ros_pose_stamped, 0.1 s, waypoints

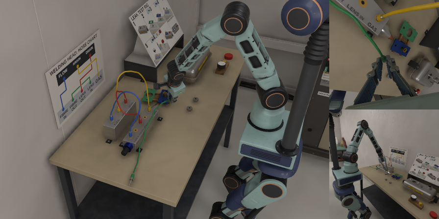R 480 -64 112, 22 -41 -89, 76 -50 42, 13. Base. Camera -39 1266 1204, 30 -72 -63, -92 -39 0
pose: {position: {x: 0.4797, y: -0.0639, z: 0.1125}, orientation: {x: 0.866, y: 0.440, z: 0.006, w: 0.238}}
gripper: {position: 0.0134}
base: {forward: 0.0000, left: 0.0000, turn_left: 0.000}

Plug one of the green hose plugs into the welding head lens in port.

pose: {position: {x: 0.4858, y: -0.0450, z: 0.1265}, orientation: {x: 0.905, y: 0.363, z: 0.082, w: 0.209}}
gripper: {position: 0.0000}
base: {forward: -0.0001, left: 0.0000, turn_left: 0.000}
